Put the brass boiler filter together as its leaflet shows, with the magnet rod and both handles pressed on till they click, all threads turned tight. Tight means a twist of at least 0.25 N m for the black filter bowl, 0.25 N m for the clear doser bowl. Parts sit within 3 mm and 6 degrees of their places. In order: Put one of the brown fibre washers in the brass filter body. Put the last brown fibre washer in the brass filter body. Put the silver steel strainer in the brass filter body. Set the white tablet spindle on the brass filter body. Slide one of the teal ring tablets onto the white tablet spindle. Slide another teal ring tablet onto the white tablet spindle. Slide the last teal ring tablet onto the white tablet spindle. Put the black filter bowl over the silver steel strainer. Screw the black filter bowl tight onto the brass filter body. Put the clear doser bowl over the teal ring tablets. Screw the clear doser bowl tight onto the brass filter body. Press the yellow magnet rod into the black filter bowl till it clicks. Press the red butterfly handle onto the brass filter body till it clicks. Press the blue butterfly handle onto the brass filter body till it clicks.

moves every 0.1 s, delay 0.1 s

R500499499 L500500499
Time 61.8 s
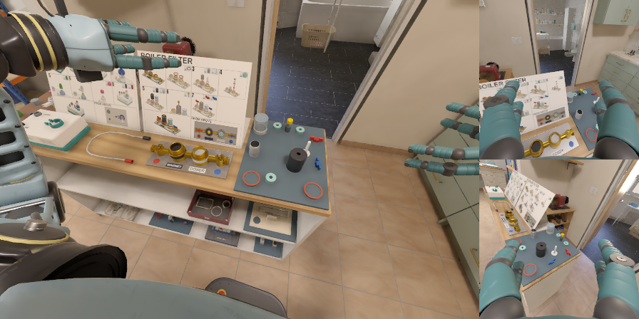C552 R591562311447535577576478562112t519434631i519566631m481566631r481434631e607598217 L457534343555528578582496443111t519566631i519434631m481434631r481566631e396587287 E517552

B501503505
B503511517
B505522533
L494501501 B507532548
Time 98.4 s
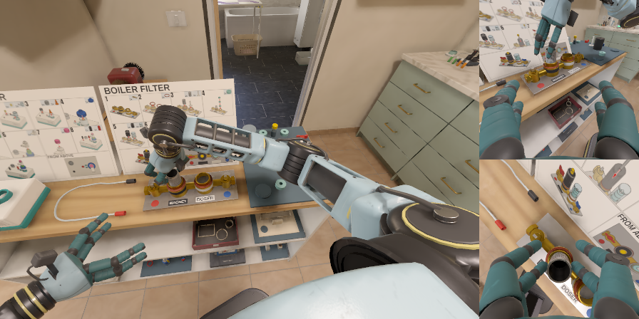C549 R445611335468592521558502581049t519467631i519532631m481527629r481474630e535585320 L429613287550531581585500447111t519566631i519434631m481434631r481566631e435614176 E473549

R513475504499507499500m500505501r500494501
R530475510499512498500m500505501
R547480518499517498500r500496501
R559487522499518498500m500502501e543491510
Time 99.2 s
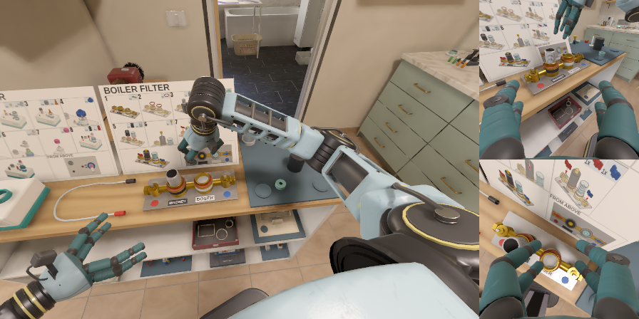C549 R473601346477593528579501561049t519467631i519532631m481533631r481467631e553581323 L429613287550531581585500447111t519566631i519434631m481434631r481566631e435614176 E473549

R566501525500514498500
R566501525500514499500
R567502525500514499500
R566502525501514499500
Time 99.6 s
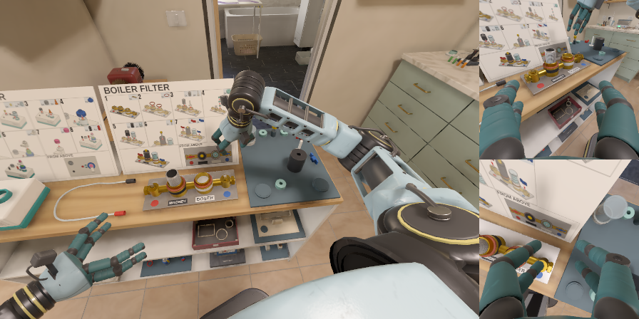C549 R495601355483593532588500547049t519467631i519533631m481533631r481467631e571578320 L429613287550531581585500447111t519566631i519434631m481434631r481566631e435614176 E473549

R566502525501514499500
R565501525501514499500
R565502525502514499500
R565502525502515499500e536480475
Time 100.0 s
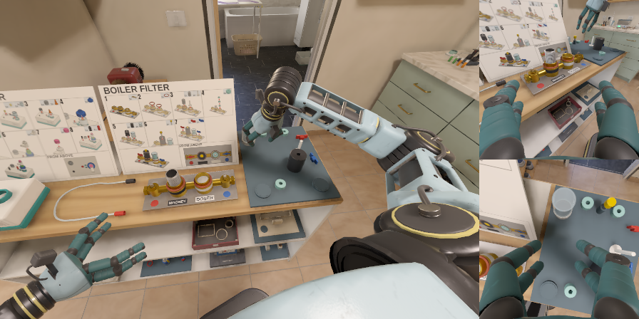C549 R518602364489593535595500531049t519467631i519533631m481533631r481467631e589573313 L429613287550531581585500447111t519566631i519434631m481434631r481566631e435614176 E473549

R565504524502515499500e532478475
R564505524503515500500e528474476
R560506522503515500500e524471478
R554507520503515500500
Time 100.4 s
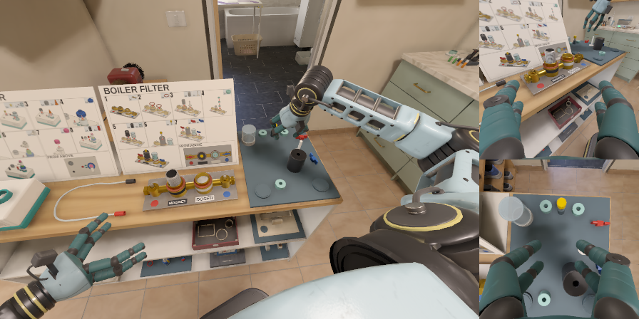C549 R541604373495592539599499514049t519467631i519533631m481533631r481467631e601565304 L429613287550531581585500447111t519566631i519434631m481434631r481566631e434614176 E473549

R544507516503514500500
R531509511503513500500
R519509506503510500500
R509508502
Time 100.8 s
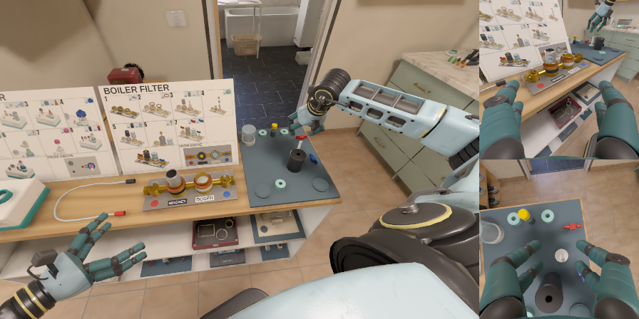C549 R556608379501591542600500497049t519467631i519533631m481533631r481467631e606557299 L429613287550531581585500447111t519566631i519434631m481434631r481566631e434614176 E473549

R504505500
hold
R500501498
hold
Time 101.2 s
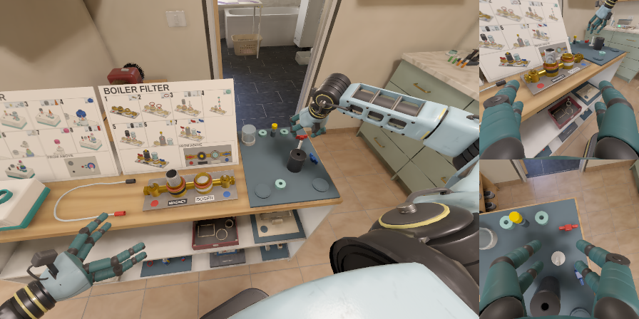C549 R557610379503590543600500494049t519467631i519533631m481533631r481467631e606556298 L429613287550531581585500447111t519566631i519434631m481434631r481566631e434614176 E473549

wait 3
R499499499
R498499498
hold
hold
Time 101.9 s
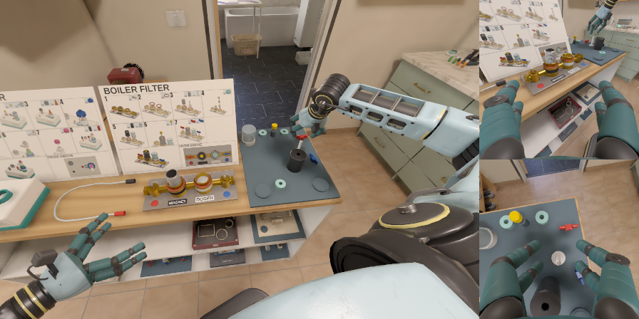C549 R557610379503590543600500494049t519467631i519533631m481533631r481467631e606556298 L429613287550531581585500447111t519566631i519434631m481434631r481566631e434614176 E473549

R499499499
hold
hold
R500506499500501500500t500506500i500494500m500494500r500506500
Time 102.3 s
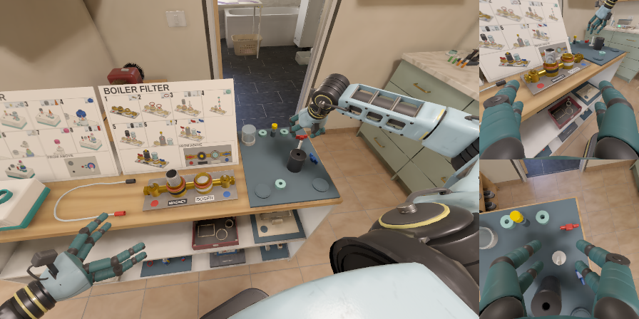C549 R557610379503590543600500494049t519467631i519533631m481533631r481467631e606556298 L429613287550531581585500447111t519566631i519434631m481434631r481566631e434614176 E473549

R499514499t500512500i500488500m500488500r500512500
R499520499t500512500m500488500r500512500
R499521499t500511500i500489500m500488500r500511500
R499516499t500504499i500494499m500493498r500506499
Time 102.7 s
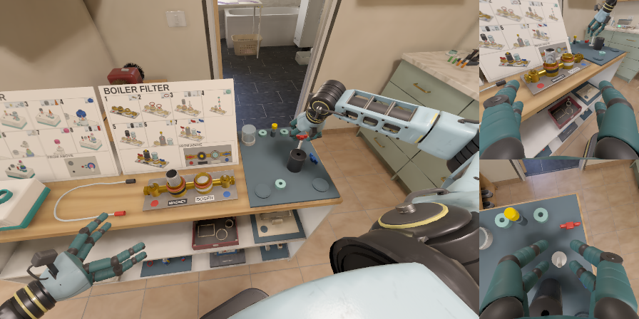C549 R557615379503590543600500493027t519479631i519522631m481522631r481478631e606558299 L429613287550531581585500447111t519566631i519434631m481434631r481566631e434614176 E473549

R500511499t500503500i500497500m500496500r500504500
Rt500504499i500494498m500493498r500506498
Rt500510497i500486495m500485495r500515495
Rt500502499i500497499m500497499r500503499
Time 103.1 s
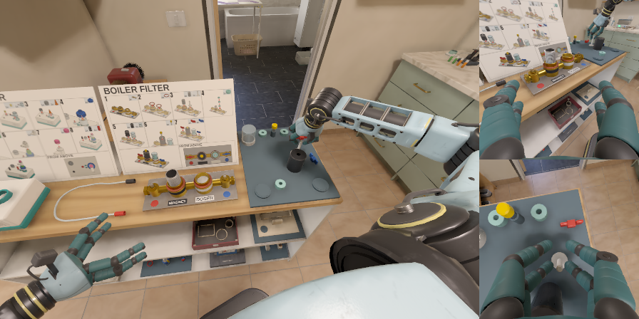C549 R557619379503590543600500493015t519484630i519516630m481514630r481485630e605559299 L429613287550531581585500447111t519566631i519434631m481434631r481566631e434614176 E473549

Rt500497501i500503502m500505502r500496502
Rt500495502m500507502r500494502
Ri500504502m500505502r500496502
Rt500503501i500497501m500497501r500503501
